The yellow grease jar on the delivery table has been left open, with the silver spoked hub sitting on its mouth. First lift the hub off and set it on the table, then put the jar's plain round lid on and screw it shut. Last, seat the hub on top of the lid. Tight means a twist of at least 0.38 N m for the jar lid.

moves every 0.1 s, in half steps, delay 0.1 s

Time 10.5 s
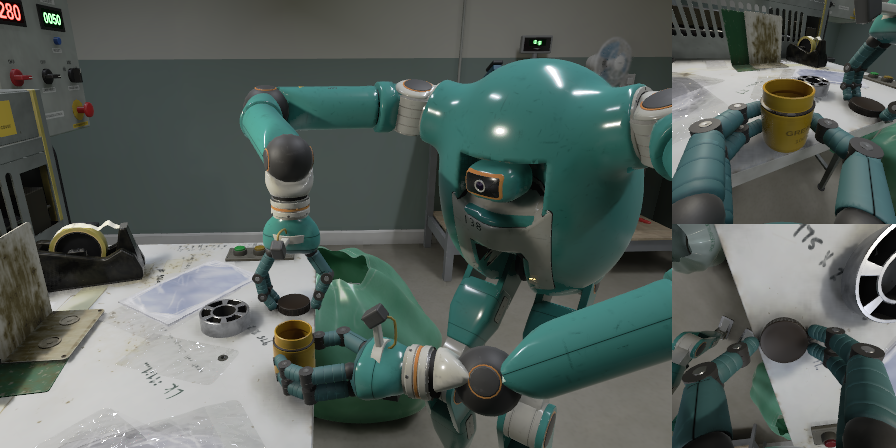C519 R482593414500600500401500512051t500465646i512532647m488533647e464523486 L486590370408514537538500593045t500534645i512472646m488472646e605546348

Rt500505499i500496499m500496499
Rt500516495i500487496m500487496
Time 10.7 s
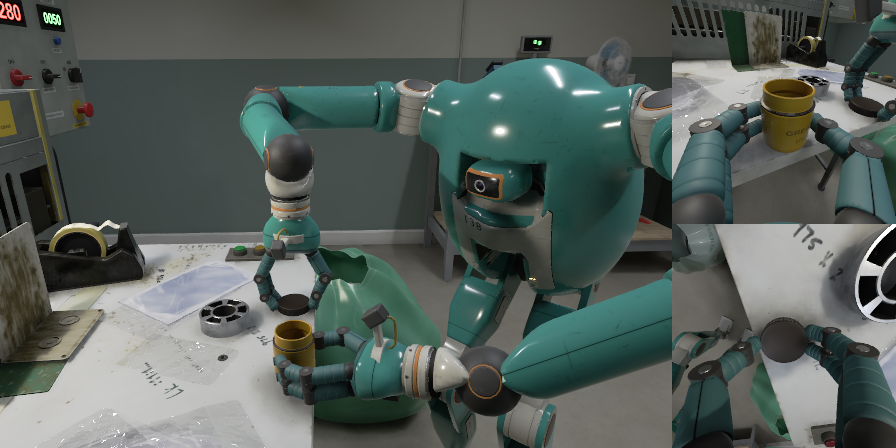C519 R482593414500600500401500512047t500467647i512531648m488531647e464523486 L486590370408514537538500593045t500534645i512472646m488472646e605546348

Rt500525491i500479494m500479494
Rt500527490i500478493m500478493
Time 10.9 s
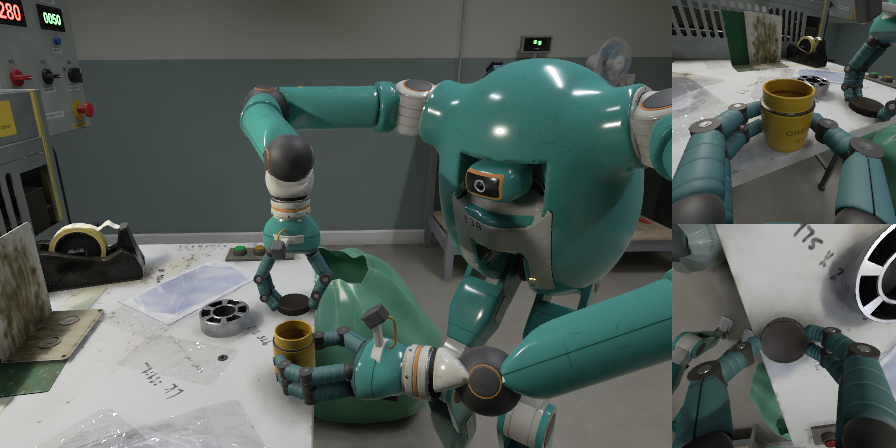C519 R482593414500600500401500512045t500467646i512530647m488530647e464523486 L486590370408514537538500593045t500534645i512472646m488472646e605546348

Rt500528490i500477493m500477494
hold
hold
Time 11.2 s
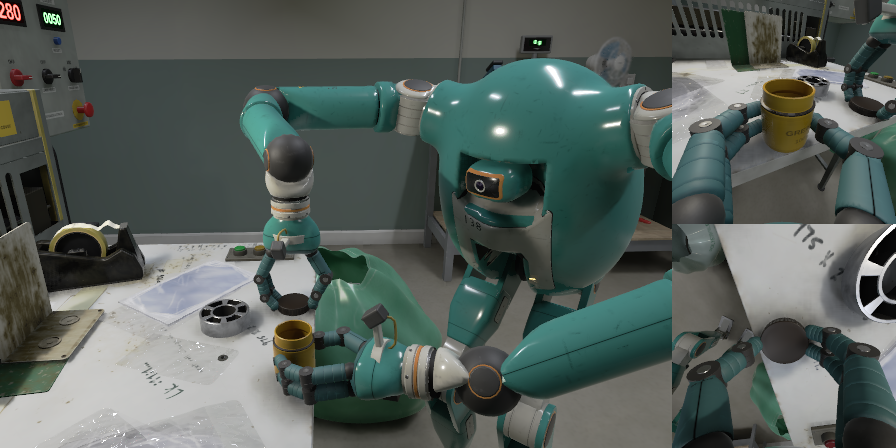C519 R482593414500600500401500512044t500468645i512530647m488530647e464523486 L486590370408514537538500593045t500534645i512472646m488472646e605546348

R500486500500486500500
R500470500500470500500
